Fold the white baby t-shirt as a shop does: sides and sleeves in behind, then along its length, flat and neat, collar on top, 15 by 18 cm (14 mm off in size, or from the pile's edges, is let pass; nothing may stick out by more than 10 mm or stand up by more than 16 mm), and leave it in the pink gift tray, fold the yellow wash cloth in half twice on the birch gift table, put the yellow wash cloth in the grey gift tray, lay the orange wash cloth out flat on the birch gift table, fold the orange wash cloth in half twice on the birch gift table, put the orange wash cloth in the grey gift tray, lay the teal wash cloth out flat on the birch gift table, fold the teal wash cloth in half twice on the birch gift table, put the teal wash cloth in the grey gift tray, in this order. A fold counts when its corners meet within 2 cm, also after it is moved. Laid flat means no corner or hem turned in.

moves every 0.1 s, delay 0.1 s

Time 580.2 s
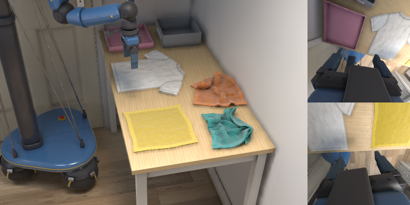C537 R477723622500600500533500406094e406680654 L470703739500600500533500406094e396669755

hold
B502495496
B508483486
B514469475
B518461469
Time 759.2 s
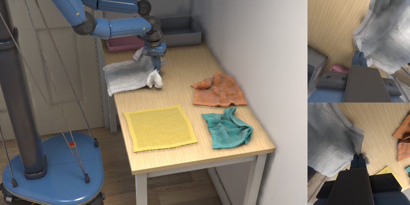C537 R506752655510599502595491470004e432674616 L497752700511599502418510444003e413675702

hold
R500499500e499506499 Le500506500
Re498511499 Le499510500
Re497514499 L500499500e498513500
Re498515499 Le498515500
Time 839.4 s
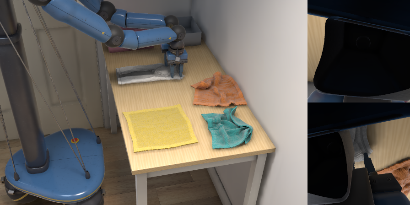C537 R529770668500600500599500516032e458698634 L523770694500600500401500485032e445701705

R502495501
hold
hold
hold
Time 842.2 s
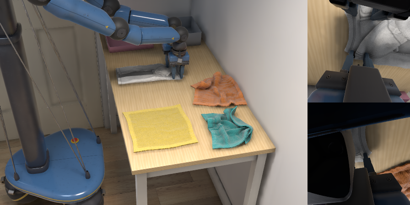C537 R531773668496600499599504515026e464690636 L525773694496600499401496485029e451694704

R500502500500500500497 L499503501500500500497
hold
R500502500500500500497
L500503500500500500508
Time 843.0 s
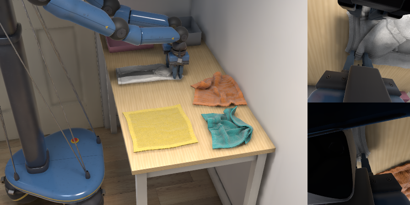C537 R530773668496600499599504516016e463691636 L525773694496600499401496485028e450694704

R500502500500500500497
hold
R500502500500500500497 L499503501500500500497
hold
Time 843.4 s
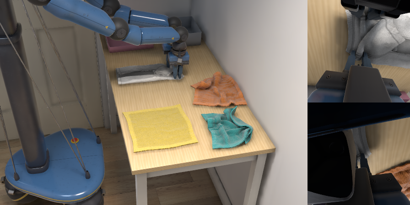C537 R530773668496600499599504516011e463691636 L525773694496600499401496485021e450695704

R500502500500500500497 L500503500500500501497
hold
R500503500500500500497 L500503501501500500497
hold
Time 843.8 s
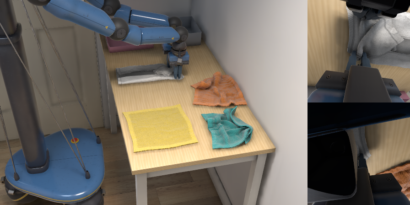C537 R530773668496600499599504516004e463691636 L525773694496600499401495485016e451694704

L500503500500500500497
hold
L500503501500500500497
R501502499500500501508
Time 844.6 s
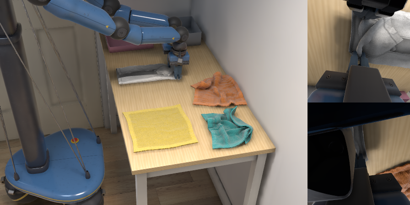C537 R530773668495600500599505516004e464690637 L525773694496600499401496485011e450694704

hold
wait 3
R498498499500500498507 L497499500500500499497
R495494499500500497500 L494494500501500498500
R492491499500500497500 L492490499501500497500
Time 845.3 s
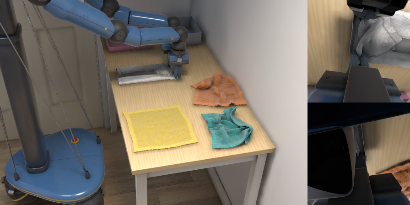C537 R530772668497600500599503516004e462693636 L524772694497600499401497485011e449696705

R491487499500500497500 L491488499501500496500
R490486498501500497500 L490487499501500496497
R490486498501500496500 L490486498500500497500
R489486498500500496500 L490486498500500497500
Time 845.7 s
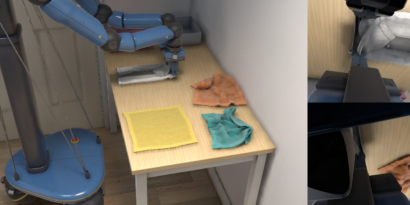C537 R526766667502600501599498516004e454702633 L520767694503600500401503485005e441704705

R488486498500500496500 L489486499501500496500
R488485498501500496500 L488485499501500496500
R487484498501500496500 L487484498501500496507
R486484498500500496500 L486484498501500496500
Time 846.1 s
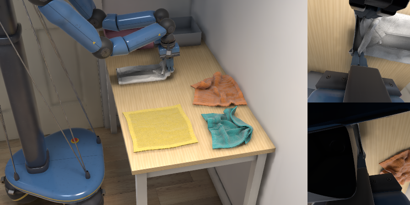C537 R521760666509600502598491516004e446709630 L515760693509600501402509485005e433710705

R486486498500500496500 L487486498501500496500
R491491498 L492492499
L497497500500500499500
hold
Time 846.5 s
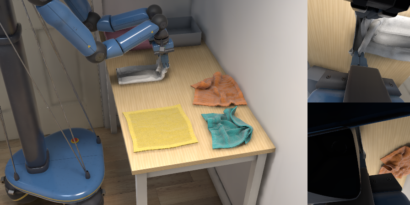C537 R516755665513599502598487516004e439714628 L511755693513599502402514485005e426715705

hold
hold
hold
hold
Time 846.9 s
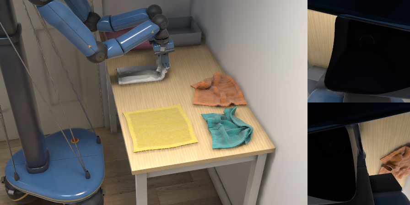C537 R516755665513599502598487516004e439714628 L511755693513599502402514485005e426715705

R493493499501500497500 L493493499501500498500
R487487498501500495500 L487487498501500496500
R482485497501500495500 L483485497501500495500
R481484497501500495500 L482484497501500495500
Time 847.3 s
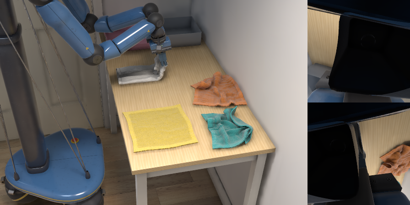C537 R513751665518598503597482515004e436716627 L507752692518598503403518485005e423716705

R481486497501500495500 L482486497501500495500
R482487498501500495500 L483487497501500495500
R482488498500500495500 L482489497501500494500
R481490497500500495500 L482490497501500494500
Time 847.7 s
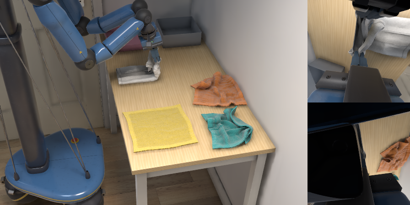C537 R504745664527596504595473515004e426721624 L498745691527596504405527485005e412721705

R480492496501501494500 L481492498501500495500
R480494497501500494500 L481494497501500495500
R481498497501500495500 L481497497501500494500
R481501497501500495500 L482500497501500494500
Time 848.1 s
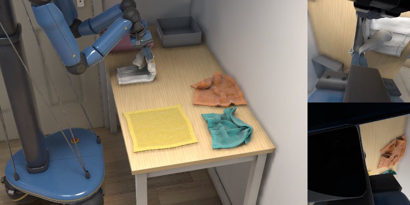C537 R495742662535594506592465514004e416724619 L490742690535593506408536486005e402724707

R480504497501500494500 L481504497501500495500
R481506497501500494500 L481506497501500495500
R481508497501500495500 L482508497501500495500
R481509497501500495500 L482509498501500494500
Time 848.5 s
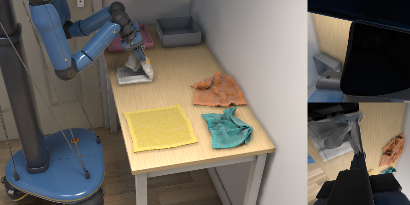C537 R486745661543590507589457514004e405727613 L482745688542590507411543486005e390727709

R482510497501500495500 L483511498500500494500
R483511497501500495500 L483511497501500495500
R483512497501500495500 L484512497501500495500
R484512498501500495500 L484512498501500495500
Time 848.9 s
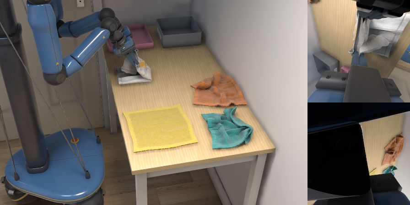C537 R480749660549587508586451513004e397727606 L475749687549587508414549487005e380727713

R484513498501500495500 L485513498501500495500
R485513498500500495500 L486513498500500495500
R486513498500500495500 L486513498500500495500
R487513498501500496500 L487513498501500496500
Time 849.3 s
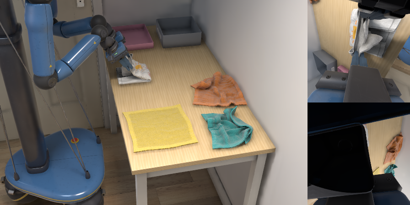C537 R473754659555583508582444513004e389726598 L469754687555583508418556487005e370726719

R488513498501500496500 L488513498501500496500
R489513498501500496500 L489513498501500496500
R489512498501500496500 L490512498501501496500
R489512498501500496500 L490511499500501496500
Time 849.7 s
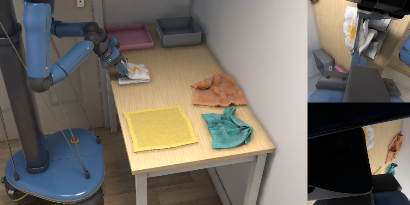C537 R467761658561579509578438512004e384724589 L463761686561579510422562488005e363724726

R491511499501500496500 L491511499500500496500
R492510499500500497500 L492510499501500497500
R492510498500499497507 L493510499501500497500
R493509499 L494509499500500497500
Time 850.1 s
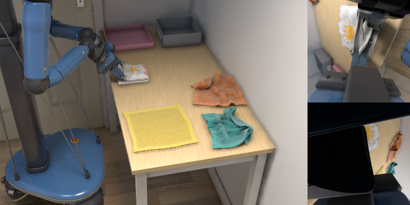C537 R463766658565575510574434512004e383723584 L460766685565575510426566489005e360723730

R496505499500500499500 L496505499
hold
hold
hold
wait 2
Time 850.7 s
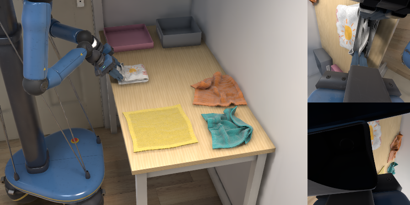C537 R462767658566575510574433512004e383723582 L459767685566574510427567489005e359723731

hold
R499500500 L499500500
R498500500 L497500500
R496500499 L496500500
R495500499 L495500499
R494500499 L494500499
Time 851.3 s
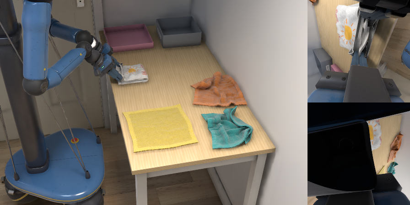C537 R461767657566575510574433512004e383723582 L457767685566574510427567489005e359722732

R494500499 L494500499
R496500499 L495500499
R497500500 L497500500
R498500500 L499500500
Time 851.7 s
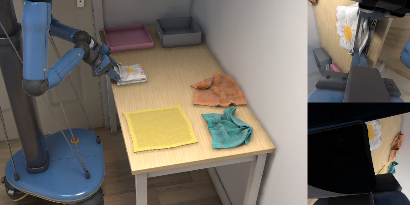C537 R459767657566574510574433512004e383722580 L455767684566574510427567489005e359722734

hold
L500500500
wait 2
R500501500 L499500500
R499502500 L498501500
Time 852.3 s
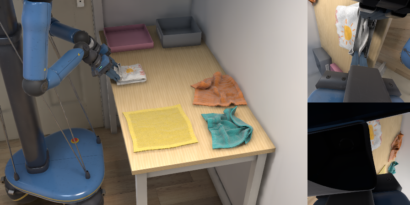C537 R459767657566575510574433512004e383722580 L455767684566574510427567489005e359722734

R499502500 L498501500
R499502500 L499501499
R500502500
L500500500
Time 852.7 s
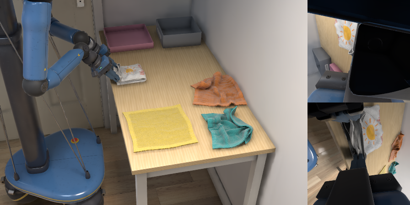C537 R458768657566575510574433512004e384722580 L454768684566574510427567489005e359722735

hold
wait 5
B497500500
B486501500
B475501500
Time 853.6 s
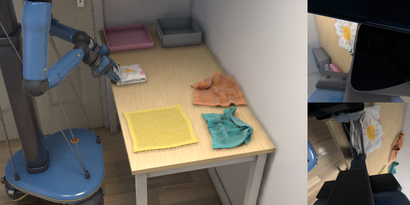C537 R458768657566575510574433512004e383722580 L454768684566574510426567489005e358722735

L496498500 B472501500
B482501500
R499499499
hold
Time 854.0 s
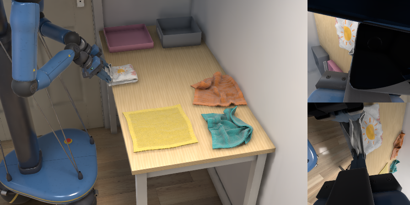C537 R446767656567574510573432512004e373722579 L442767683567574510427568489005e348722734

hold
hold
hold
hold
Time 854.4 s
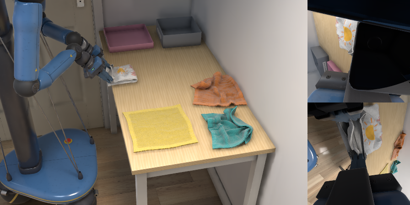C537 R450769656565575510574434512004e374722579 L446768684566575510426566489005e349722734

hold
hold
hold
hold
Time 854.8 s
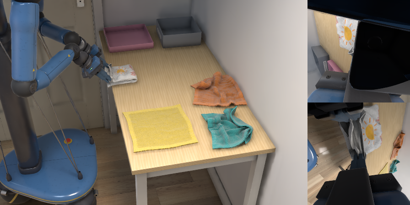C537 R448768656566574510574433512004e374722579 L444768683566574510427567489005e349722734

hold
hold
hold
hold
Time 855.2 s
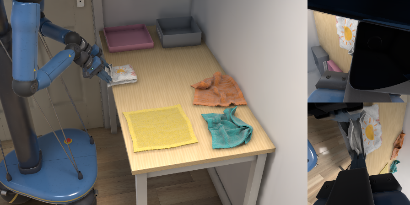C537 R448768656566574510574433512004e374722579 L444768683566574510427567489005e349722734

hold
hold
R501500500 L501500500
R502499500 L502499501
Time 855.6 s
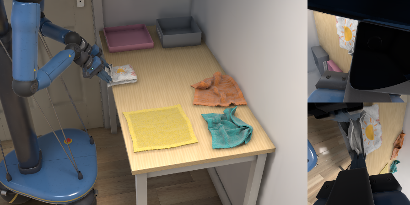C537 R449768656566575510574433512004e374722579 L444768683566574510426567489005e349722734

R503499501 L503499501
R503500501 L503500500
hold
hold
